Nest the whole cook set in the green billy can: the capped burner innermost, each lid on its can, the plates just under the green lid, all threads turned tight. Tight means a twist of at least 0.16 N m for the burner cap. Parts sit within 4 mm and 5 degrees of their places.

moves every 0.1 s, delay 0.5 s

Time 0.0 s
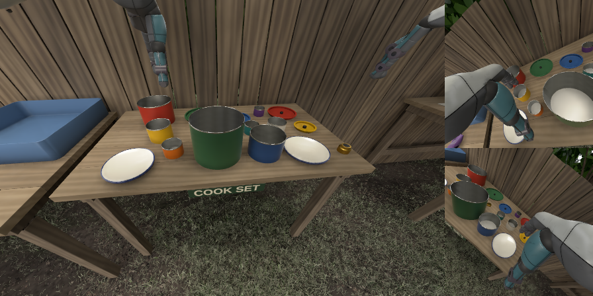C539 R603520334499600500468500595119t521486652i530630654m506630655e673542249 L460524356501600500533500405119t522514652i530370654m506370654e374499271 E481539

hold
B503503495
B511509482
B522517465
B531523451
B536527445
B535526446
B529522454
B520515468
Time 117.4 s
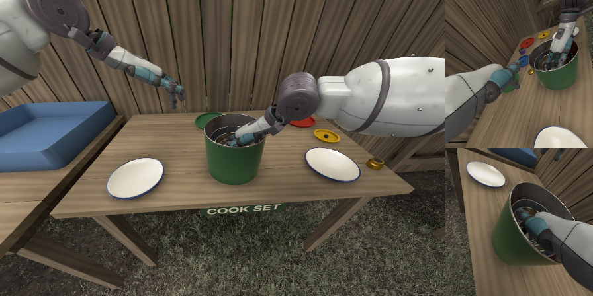C539 R522589344511599492426514566000t573628591i528614655m505657648e643523289 L448550360500600500428500431000t573372591i530388655m506340647e348531272 E496539

R501460500i501502500e500486497
R500453501e497481498
R499451500e497480498
R499455500e496482499
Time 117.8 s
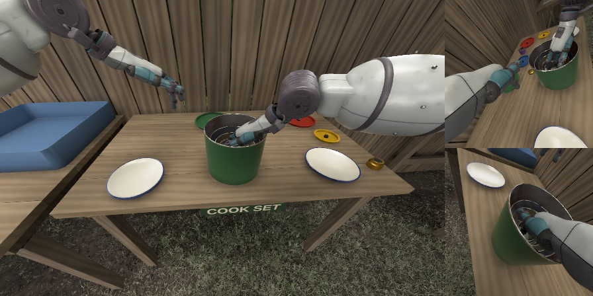C539 R523585344511599492426514566000t573628591i528617655m505657648e643522288 L448550360500600500428500431000t573372591i530388655m506340647e348531271 E496539

R500461501e496484499
R501474500e497491500
R500484501e498493500
R500492501e499496500
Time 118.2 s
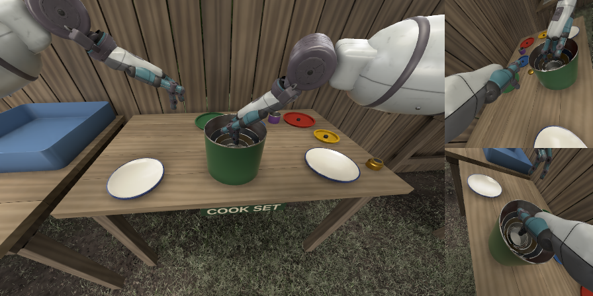C539 R523566344511599492426514566000t573628591i529619655m505657648e643515287 L448550360500600500428500431000t573372591i530388655m506340647e348532272 E496539

R500496500
hold
R500499500
hold
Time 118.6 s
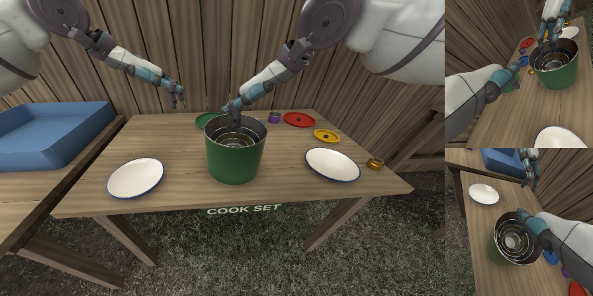C539 R523554344511599492426514566000t573628591i529619655m505657648e642510286 L448550360500600500428500431000t573372591i530388655m506340647e348531272 E496539

hold
hold
Ri501499499m500489504
Rm500488505
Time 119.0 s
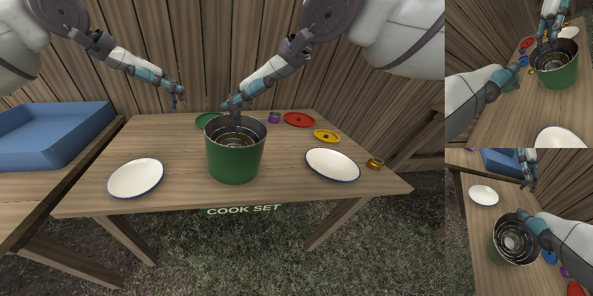C539 R523552344511599492426514566000t573628591i529619655m505657648e642509286 L448550360500600500428500431000t573372591i530388655m506340647e348531272 E496539

Ri500498500m501489504
Rm501494501
hold
Ri500499500m500499500
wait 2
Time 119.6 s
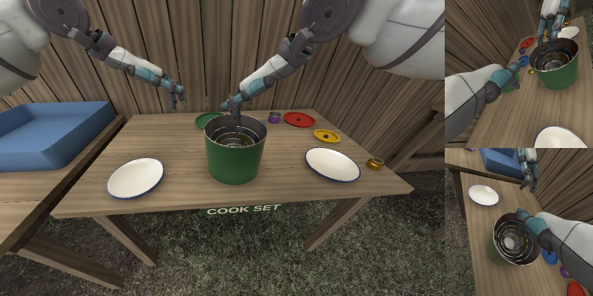C539 R523552344511599492426514566000t573628591i530618654m505647652e642509286 L448550360500600500428500431000t573372591i530388655m506340647e348532272 E496539

hold
R506500508500501500500
R512501518
R520501529500502501500
R526502537501503501500e505508497
R530502543501504501500e505510498
R531504544501504501500e501508501
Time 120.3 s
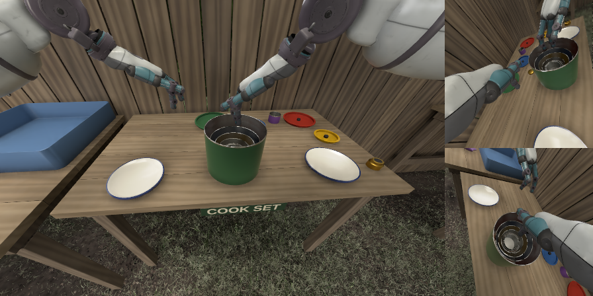C539 R523552344511599492426514566000t573628591i530616655m506643653e642510286 L448550360500600500428500431000t573372591i530388655m506340647e348532272 E496539

R530508544501504500500e501509502
R529513544501503500500e500509503
R529517544502503501500e499509504
R530519543502504501500e498512506
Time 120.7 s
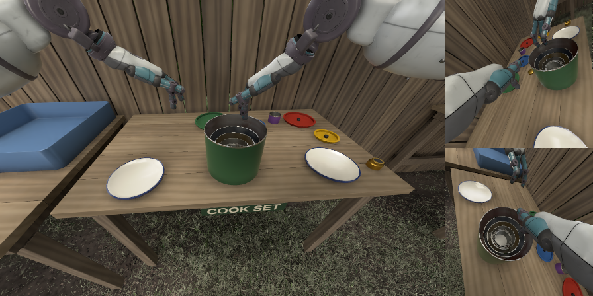C539 R533553358510599492428513568000t573628591i530616655m506643653e643513285 L448550360500600500428500431000t573372591i530388655m506340647e348532272 E496539

R530518542502504500500
R529520542501503500500
R529520542501503500500
R529519543502503500500e493511510
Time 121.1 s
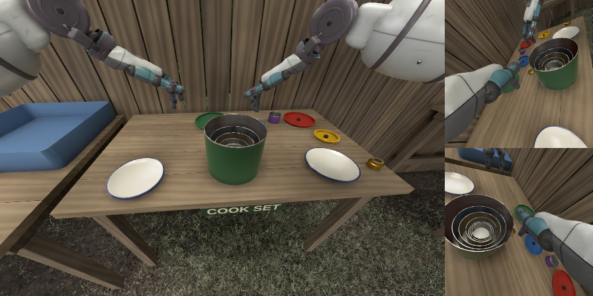C539 R546557377508599491432512572000t573628591i530616655m506643653e643516287 L448550360500600500428500431000t573372591i530388655m506340647e348531272 E496539

R529519542502504500500e490513513
R529519542502504500500
R529519543502503500500
R528518542502503501500
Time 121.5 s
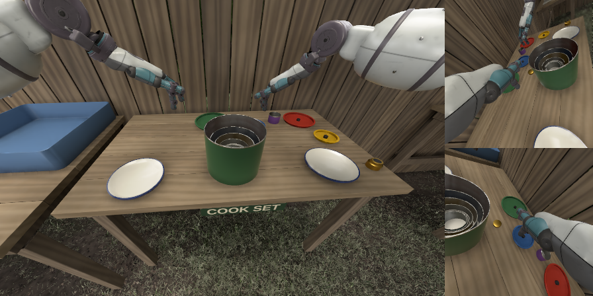C539 R559566395506599492436510576000t573628591i530616655m506643653e641521291 L448550360500600500428500431000t573372591i530388655m506340647e348532272 E496539

R527518540502504500500
R524516536502503500500
R517512526501502500500
R510506517
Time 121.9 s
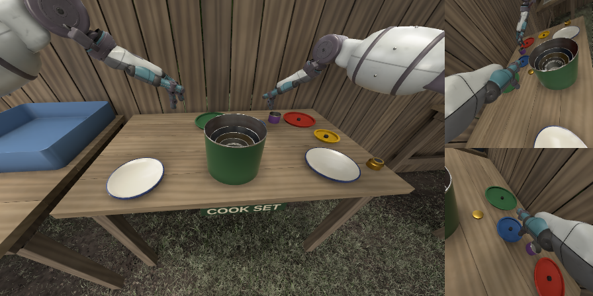C539 R572573413505600493440509579000t573628591i530616655m506643653e635525297 L448550360500600500428500431000t573372591i530388655m506340647e348531272 E496539

R505503509501501499500
R502501504
hold
R501500501
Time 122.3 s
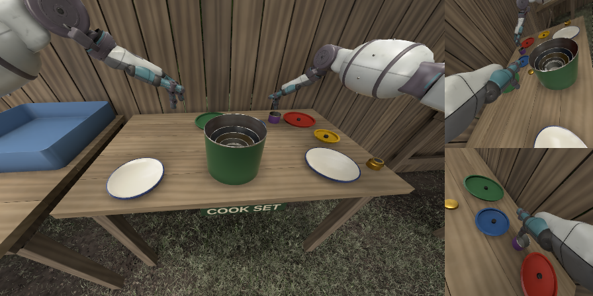C539 R583581430503600494443507582000t573628591i530616655m506643653e627529305 L448550360500600500428500431000t573372591i530388655m506340647e348531272 E496539

hold
hold
hold
R499508498501500500500
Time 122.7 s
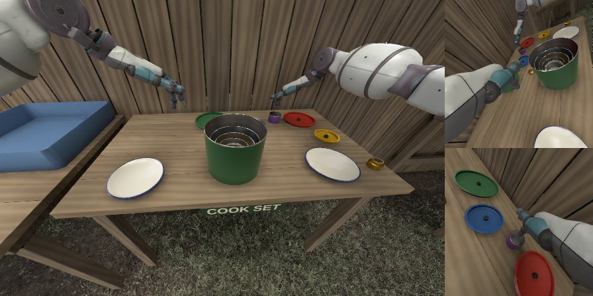C539 R585582433504600494444507583000t573628591i530616655m506643653e625529306 L448550360500600500428500431000t573372591i530388655m506340647e348531272 E496539

R499515496
R499520496e505512498
R499519498
R499519500
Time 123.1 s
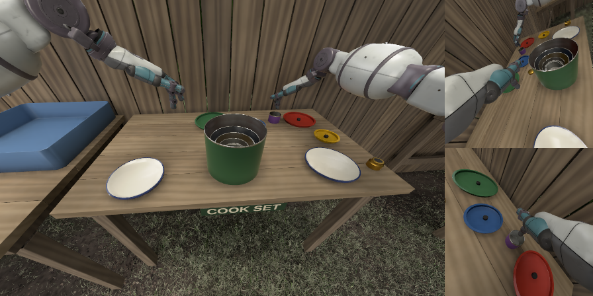C539 R585582433504600494444507583000t573628591i530616655m506643653e625529306 L448550360500600500428500431000t573372591i530388655m506340647e348531272 E496539

R499515501
R498512501
R498508502
R498503502
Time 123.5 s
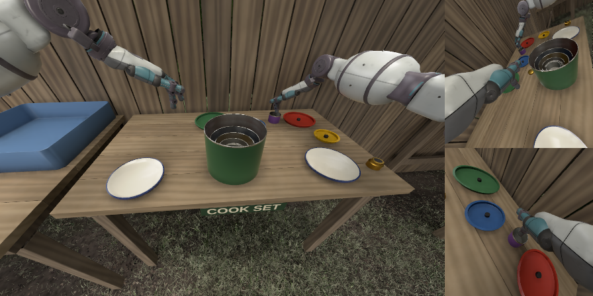C539 R585590432504600495444506583000t573628591i530616655m506643653e627533305 L448550360500600500428500431000t573372591i530388655m506340647e348531272 E496539

R499501501
hold
hold
Ri500493501
